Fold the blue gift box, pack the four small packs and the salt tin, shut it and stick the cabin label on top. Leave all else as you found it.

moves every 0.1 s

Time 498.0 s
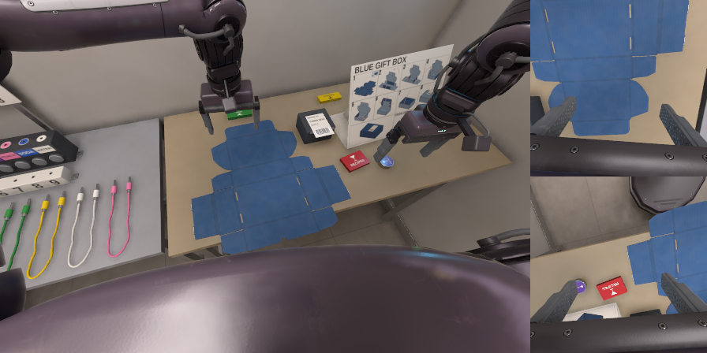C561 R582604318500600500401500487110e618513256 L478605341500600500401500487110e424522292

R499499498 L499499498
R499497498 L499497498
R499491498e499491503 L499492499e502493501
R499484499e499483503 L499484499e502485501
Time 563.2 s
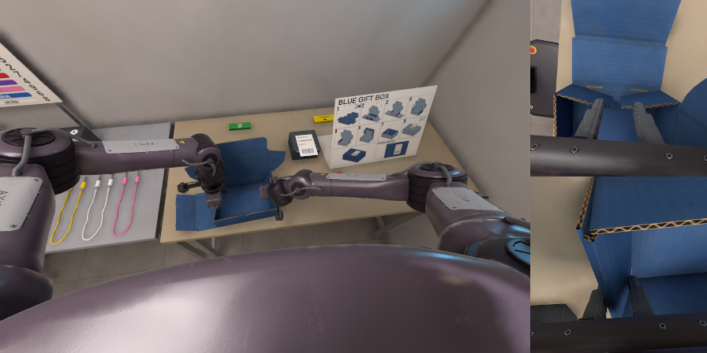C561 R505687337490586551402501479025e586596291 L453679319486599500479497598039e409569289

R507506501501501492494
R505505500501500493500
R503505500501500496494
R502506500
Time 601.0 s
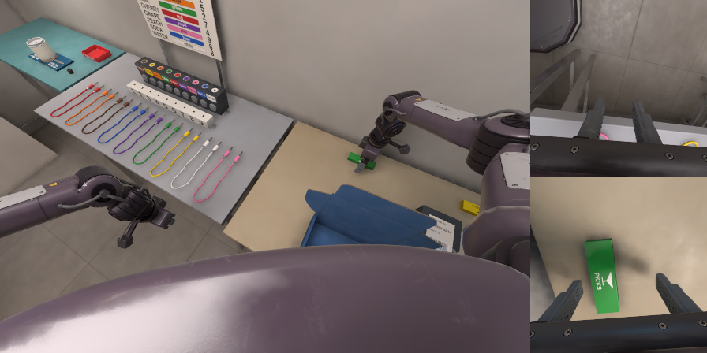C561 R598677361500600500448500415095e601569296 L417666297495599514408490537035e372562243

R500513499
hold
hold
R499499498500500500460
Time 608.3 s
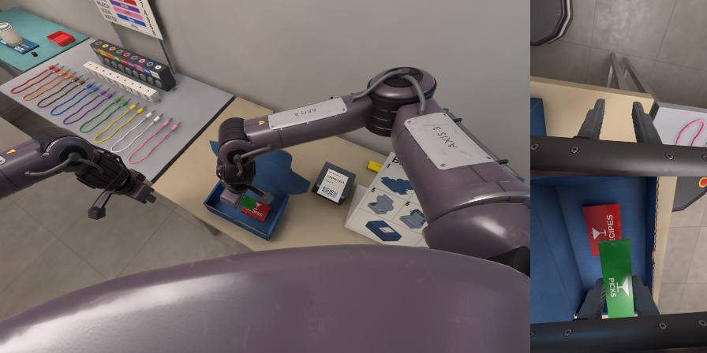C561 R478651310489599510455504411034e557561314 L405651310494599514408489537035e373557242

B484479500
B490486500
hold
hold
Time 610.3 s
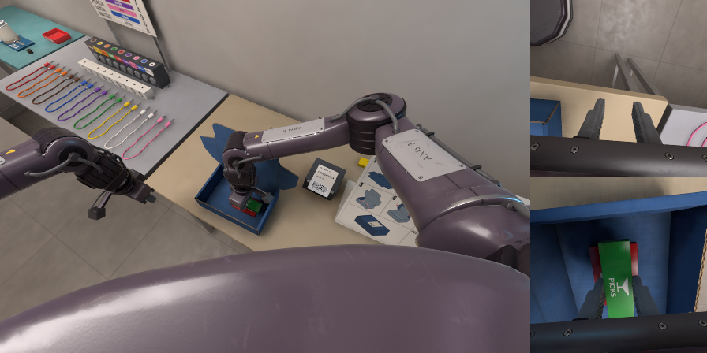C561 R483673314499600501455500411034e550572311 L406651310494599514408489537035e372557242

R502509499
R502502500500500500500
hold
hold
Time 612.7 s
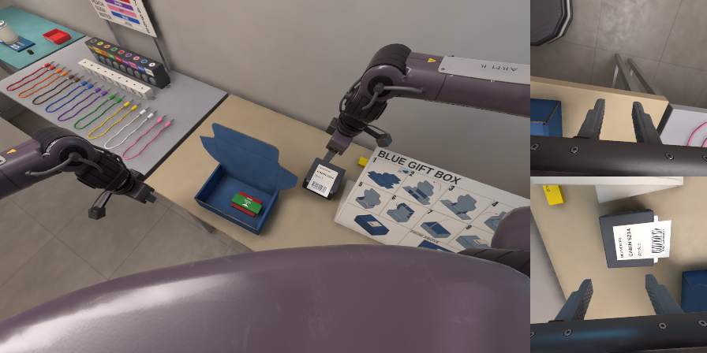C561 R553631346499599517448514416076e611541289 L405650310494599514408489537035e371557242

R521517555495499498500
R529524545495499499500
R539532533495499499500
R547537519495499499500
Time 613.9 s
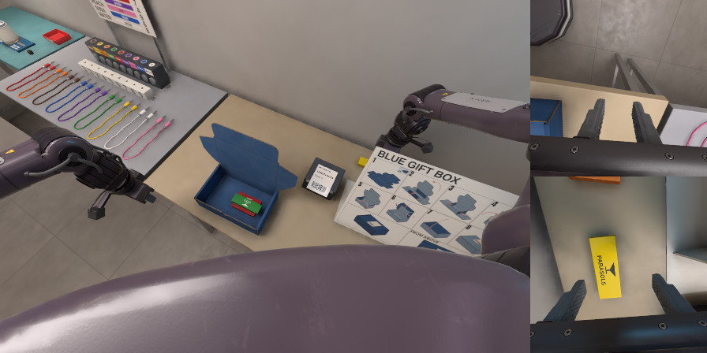C561 R608666354500600500451500413086e610555291 L405650310494599514408489537035e370557242

Re499504501
hold
hold
hold
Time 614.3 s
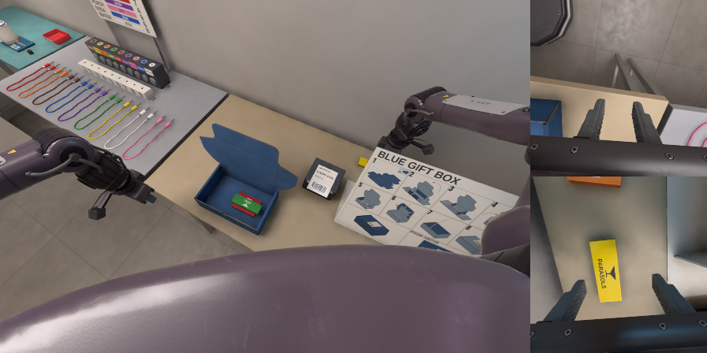C561 R608667354500600500451500413086e610556290 L405651310494599514408489537035e371557242

hold
hold
R500498498
hold
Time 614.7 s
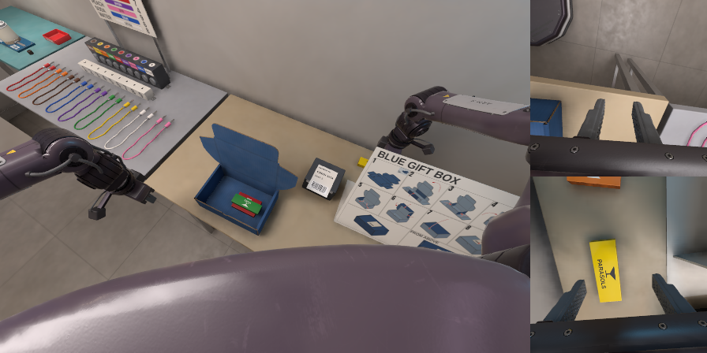C561 R608666354500600500451500413086e610556290 L405651310494599514408489537035e371557242

hold
hold
hold
L500500500
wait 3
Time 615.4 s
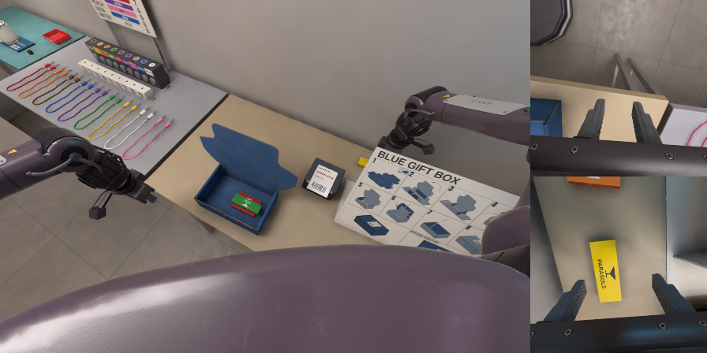C561 R608666354500600500451500413086e611555290 L405651310494599514408489537035e371557242

R498509500500499500508
R497519502
R498524502500499500500
R499525501
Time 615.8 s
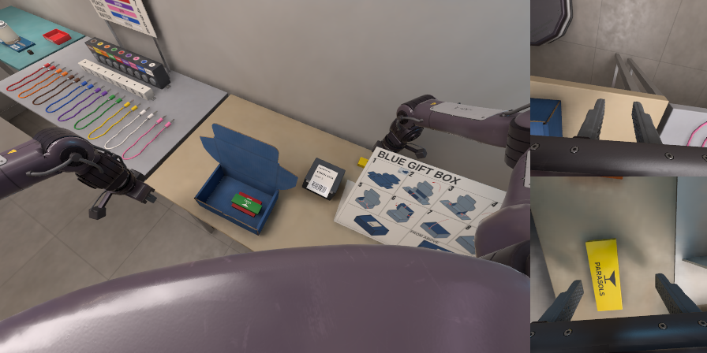C561 R608675355500600500453500412094e607560293 L405651310494599514408489537035e371557242

R499521500 L500499499
R499514499
R500506498
hold
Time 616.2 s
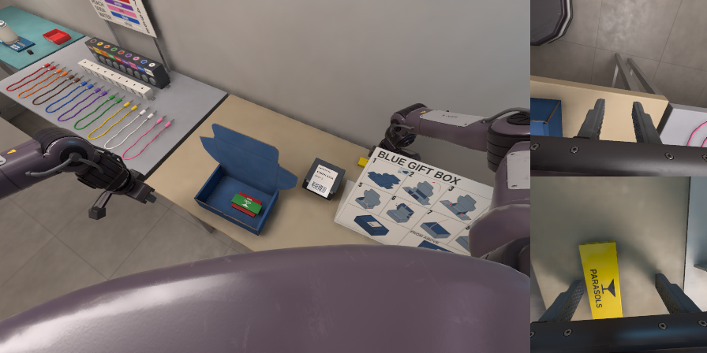C561 R608681355500600500453500412094e604564295 L405651310494599514408489537035e371557242

hold
R500499499500500500460
R500499499500500500460
R500499499500500500460
hold
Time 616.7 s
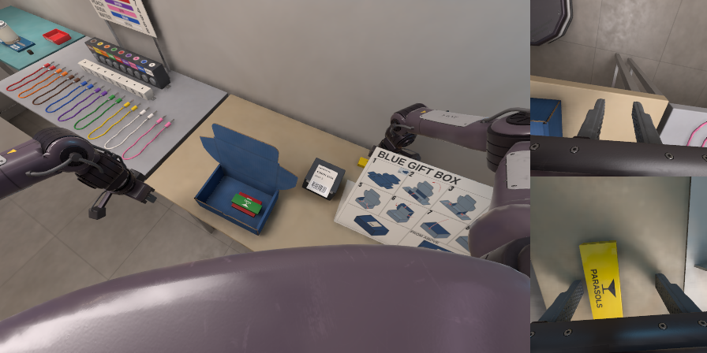C561 R608681355500600500453500412094e604564295 L405651310494599514408489537035e371557242

hold
R499499498500500500460
R499499498500500500460
R500499499500500500460
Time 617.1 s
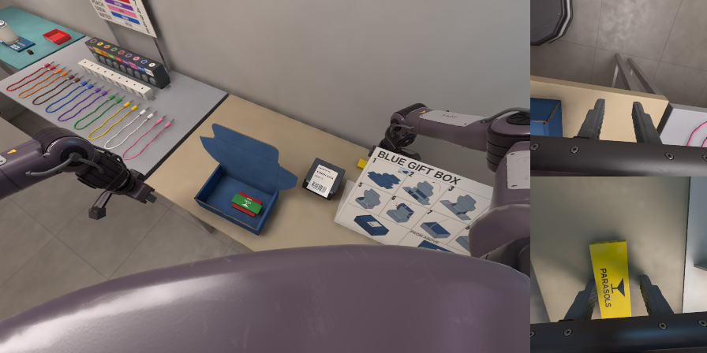C561 R607681355500600500453500412054e604564295 L405651310494599514408489537035e371557242

R500499499500500500460
R500499498500500500460
hold
hold
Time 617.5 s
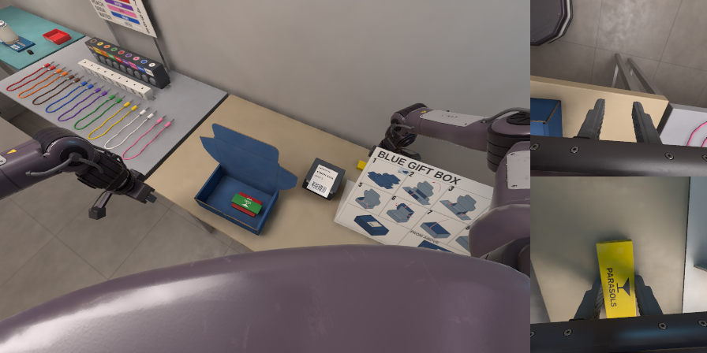C561 R608681355500600500452500412038e604564295 L405651310494599514408489537035e371557242

hold
R496481499
R490463501
R476456508501500500500
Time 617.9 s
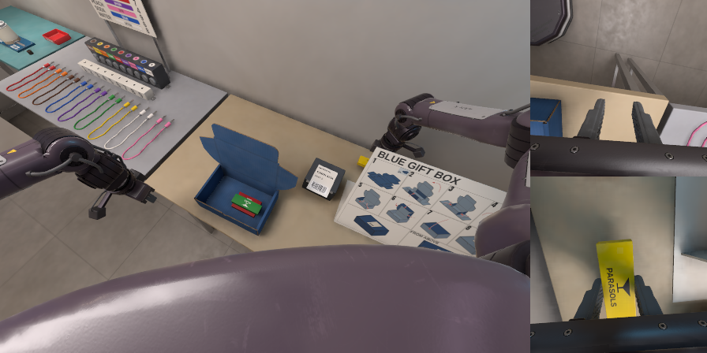C561 R604671355500600500452500412038e607560293 L405651310494599514408489537035e371557242

R461459515501500500500
R452464520501501499500
R448467521502501499500e481487517
R447467515503501500500e484485513
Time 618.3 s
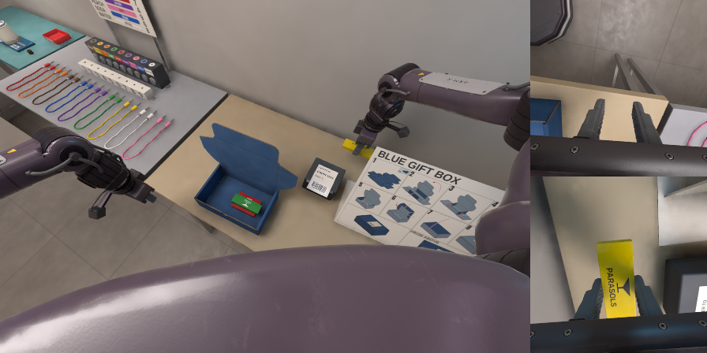C561 R584655364501600503452503413038e604552297 L405651310494599514408489537035e371557242

R448463507504501500500
R450461497505501500500
R452461487505501501500
R458462474505501501500
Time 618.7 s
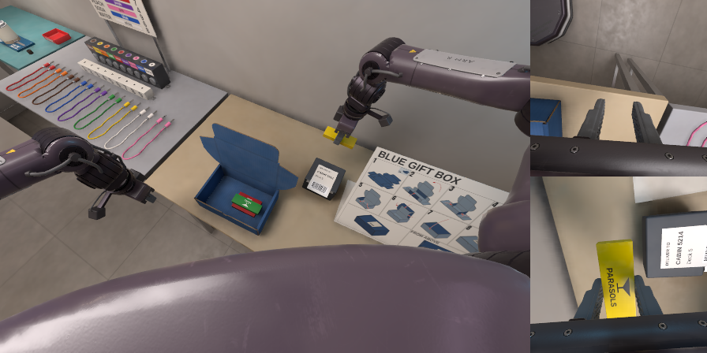C561 R564640363501599510450509414038e603546297 L406651310494599514408489537035e371557242

R466466463505501501500
R475471452505501502500e520491480
R482475445505501502500e520493478
R486478441504501502500e519492477
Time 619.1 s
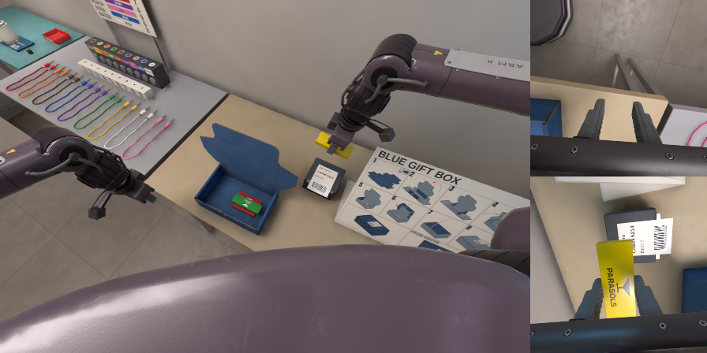C561 R551625340499598520448516416038e612543289 L406651310494599514408489537035e371557242

R486479441504501502500e514488480
R480483442504501502500e507485488
R473488444503501503500e496486500
R463497451500500504500e485488516
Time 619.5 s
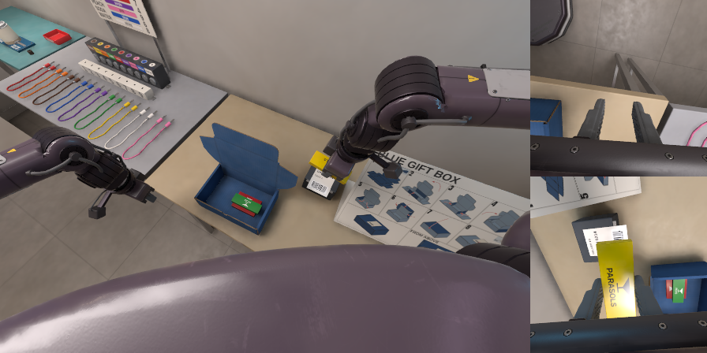C561 R541619317496596526446520418038e615537284 L405651311494599514408489537035e371557243

R453506457497499505500
R447513462496499506500
R445516467497499506500
R445522477497498505500e442505541
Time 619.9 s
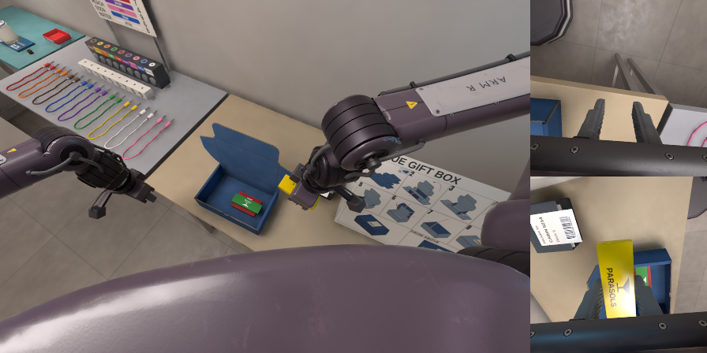C561 R518625301488597522447512416038e598534300 L406651311494599514408489537035e371557243

R446528489496497503500e440511535
R449534504495497500500
R454538516496497499500
R457539522496496498500
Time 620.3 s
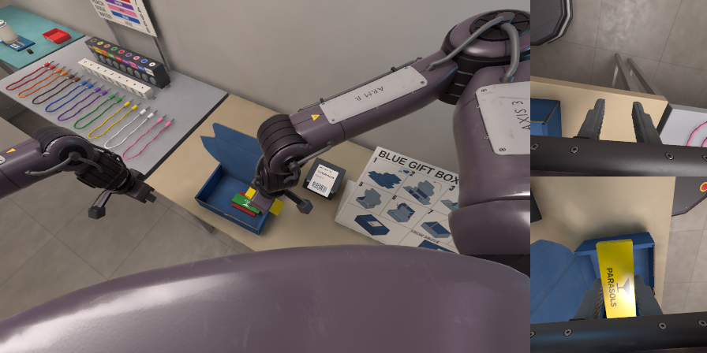C561 R497640304488598515451507413038e573542313 L406651310494599514408489537035e372557243

R459538523496496498500
R465533519497497498500
R473526515498498499500
R486514509
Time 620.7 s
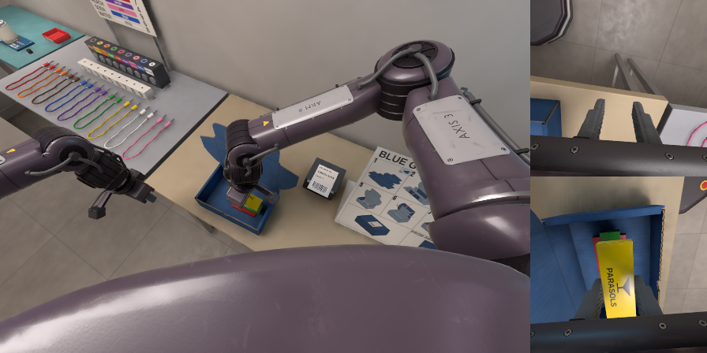C561 R482653311490599509454504411038e556552315 L406651310494599514408489537035e372557242

R497504504500499500500
hold
R503499500
hold
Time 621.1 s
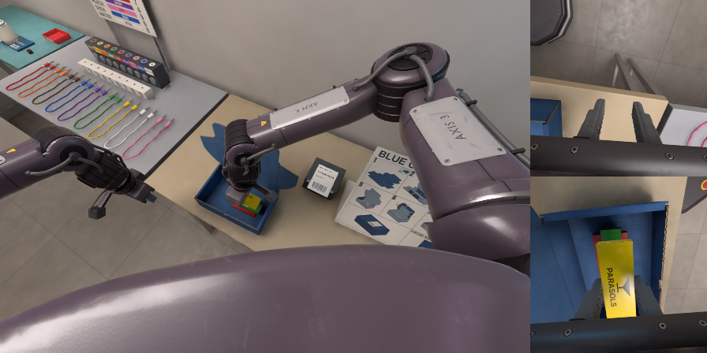C561 R482653312490599509455504411038e555552315 L406650310494599514408489537035e371557243

hold
R501500500
R502500500
hold
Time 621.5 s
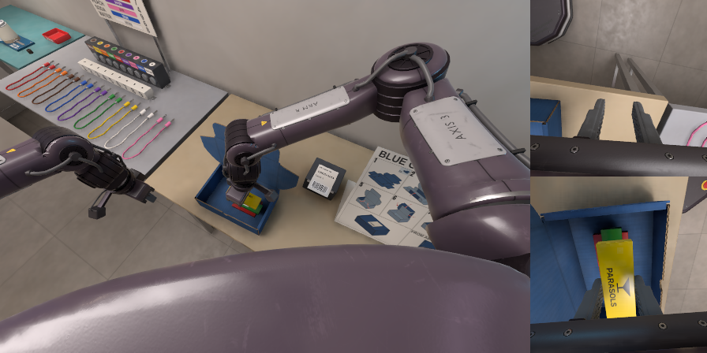C561 R482654312490599509455504411038e555552315 L406651310494599514408489537035e372557243

hold
hold
hold
R501510504499501499500
R500522508498501497500
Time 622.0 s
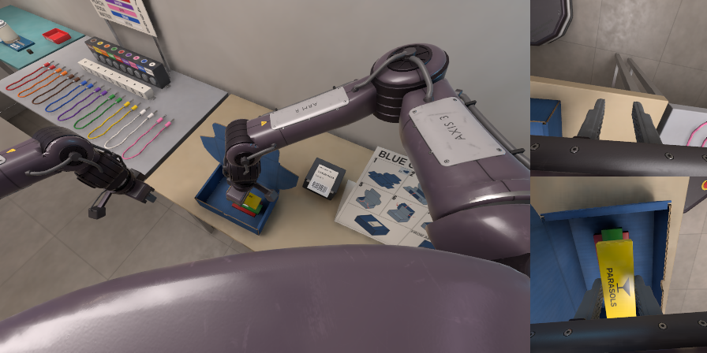C561 R482654312490599509455504411038e554553315 L406650310494599514408489537035e372557243

R501531505496500496500
R502533500494500495500
R502527498495500495500
R502519498497500497512
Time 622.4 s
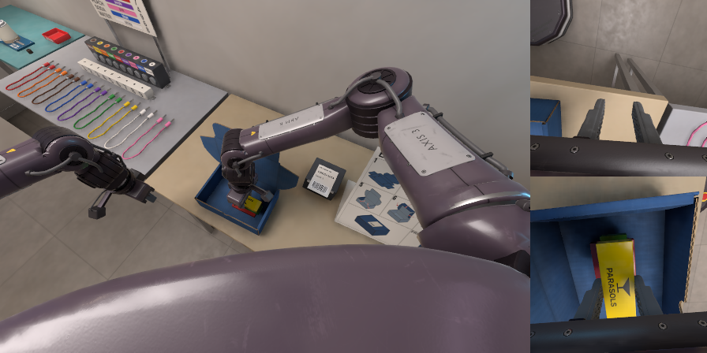C561 R482669314499600501455501411038e547562313 L406651310494599514408489537035e372557242

R502510498
R502502499500500500500
hold
hold
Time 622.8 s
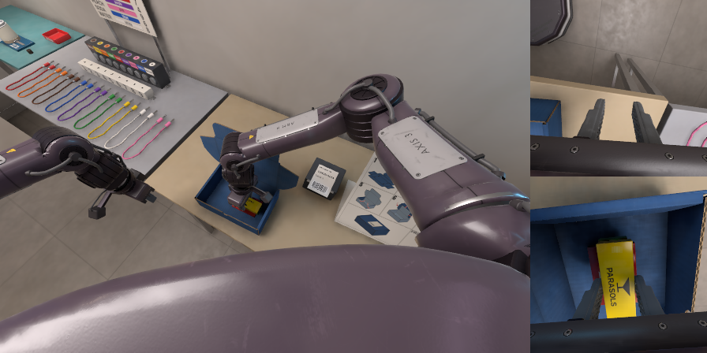C561 R482672314500600500455500411048e546563313 L406650310494599514408489537035e372557243

hold
hold
hold
R499479498503500503500
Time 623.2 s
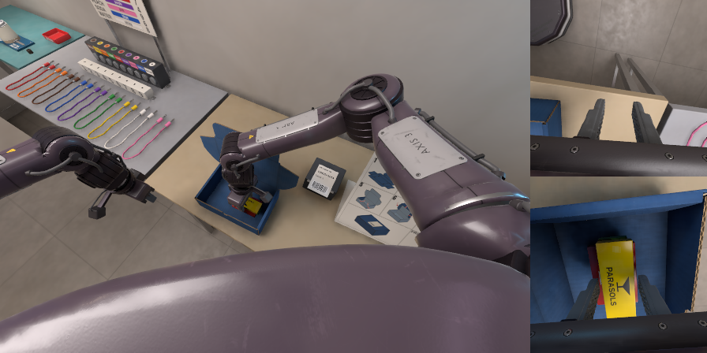C561 R482671314500600500455500411050e546563313 L406650310494599514408489537035e372557243

R500458495506501506500e518475505
R512448489508503507500
R527449482508506507500
R540456477506508507500
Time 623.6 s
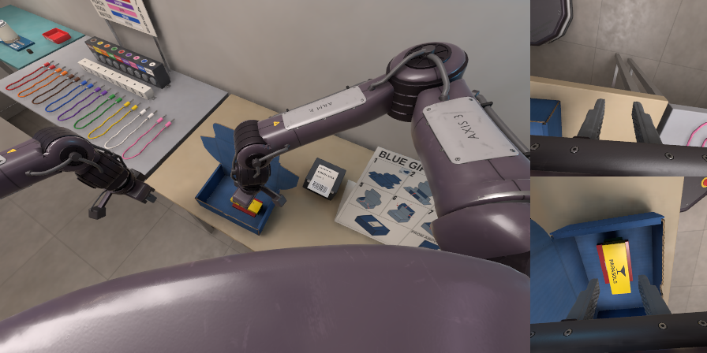C561 R489649309489599513449505414050e561552315 L406651310494599514408489537035e372557243

R548462475505510506500e552479492
R552466477505511505500
R555468482504512504500
R558473497503515502500
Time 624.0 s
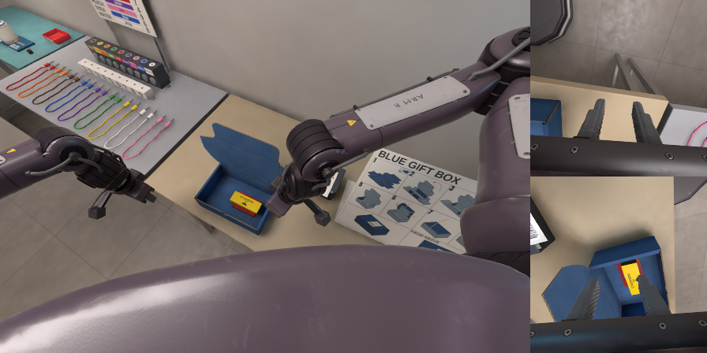C561 R512634301484596522434506425050e585544309 L406651310494599514408489537035e371557243

R561479514501518499500e561488463
R562484526500519498500e556492457
R560487533499519497500e548499457
R556492539498520497500e535503464
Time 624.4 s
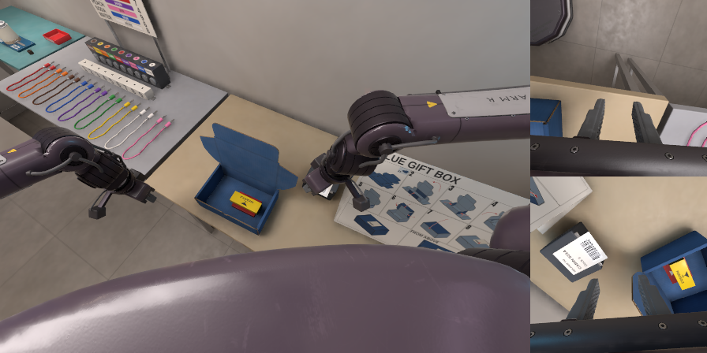C561 R537628314494597525416508446050e610541291 L405651311494599514408489537035e371557243

R549497546498520499520e519502476
R538506552497521500500
R528512557495523502500
R522515559494523502500
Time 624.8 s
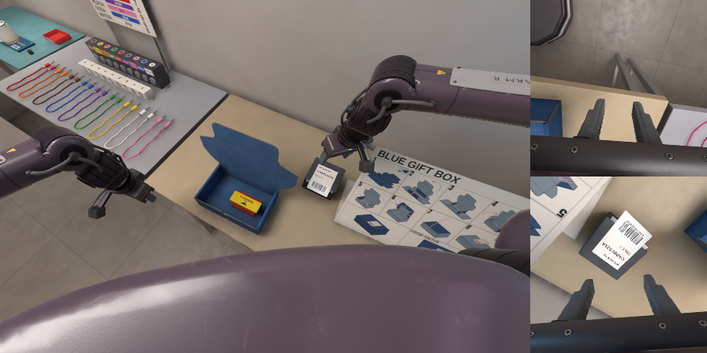C561 R553631338500598519403504477070e614542286 L405650311494599514408489537035e371557243

R520516560494522502500
R522518557494523503500e475505527
R527522552495525503500e473506526
R535529540495526503500
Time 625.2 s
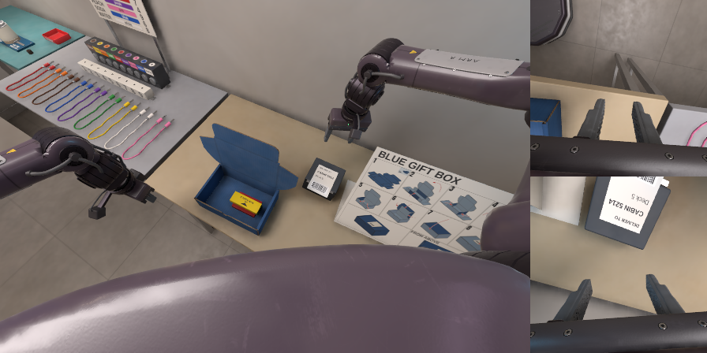C561 R564640361501600509401500513070e604544296 L406651310494599514408489537035e371557242

R543535528495527502500
R550537515496527502500
R554535503496525501500
R558527489498518501500
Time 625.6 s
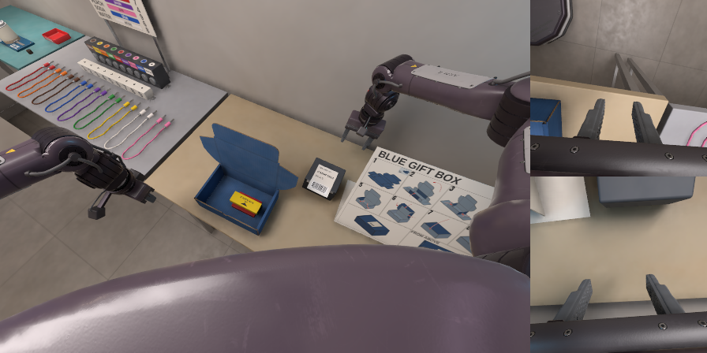C561 R583654367501600502411500546070e600553300 L405650310494599514408489537035e371557242

R558517477499511500500e520507483
R559510469500507500500e526501477
R558507466500506500500e525500475
R558507466500505500500e522501476
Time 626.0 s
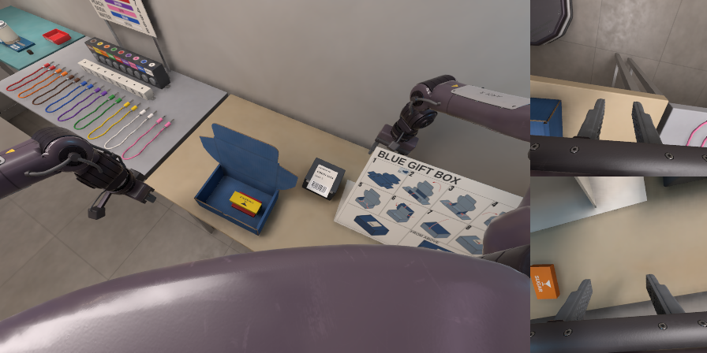C561 R612661355500600501419500559070e611555290 L405651310494599514408489537035e371557242

R557509466499505500500e517503478
R557509468500505500500e515504481
R555508470500505500500e510503484
R547507474
